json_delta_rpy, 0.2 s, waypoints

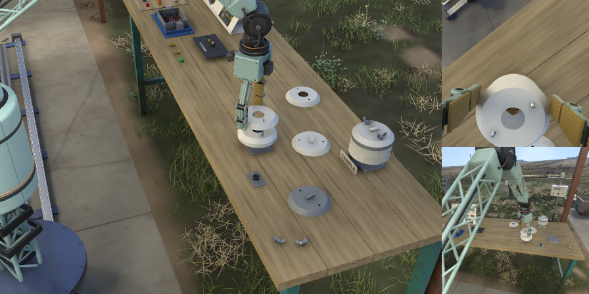R 537 -689 123, 0 1 -100, 99 11 0, 125. Base. Camera -789 -1374 1201, 66 40 -63, 52 -85 1

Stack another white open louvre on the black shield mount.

{"arm": {"position": {"x": -0.1, "y": 0.2, "z": -24.1}, "rotation": {"roll": -0.2, "pitch": -0.1, "yaw": 0.0}, "grip": 0.65}}
